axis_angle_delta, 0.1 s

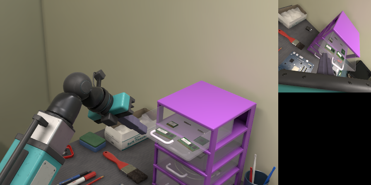R 681 106 303, 71 -16 -69, 32 -80 51, 0. Camera 27 -585 926, 60 65 -47, 75 -66 4

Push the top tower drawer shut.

position: 3.7 0.1 0.0; rotation: -0.18 -0.98 0.06 4.0
